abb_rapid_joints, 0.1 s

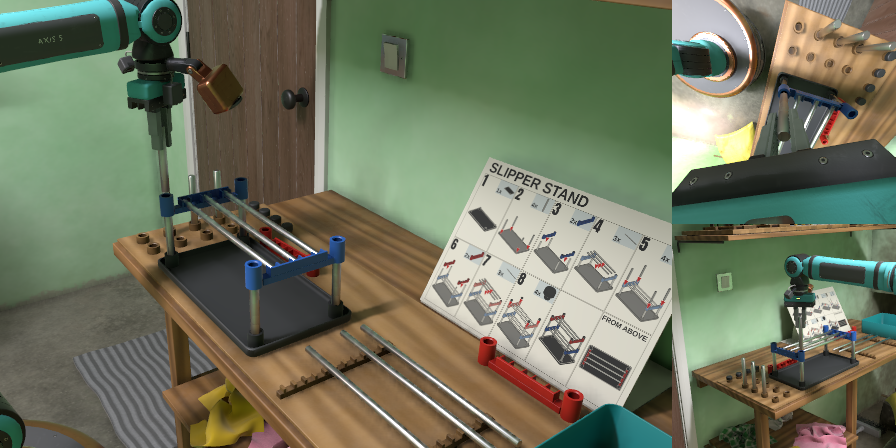R joints -30 -17 103 0 94 69, 422 212 278, 0 0 -100, 62 78 0, 15. Base. Camera 428 -1048 671, 23 88 -41, 97 -25 2
MoveAbsJ [-30.5,-16.7,103.0,0.0,93.6,69.0], vmax, fine, tool0;
g_MoveTo 14.9;
Set_base [0.0,0.0,0.0];

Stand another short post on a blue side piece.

MoveAbsJ [-30.4,-16.6,103.4,0.1,93.2,69.0], vmax, fine, tool0;
g_MoveTo 0.0;
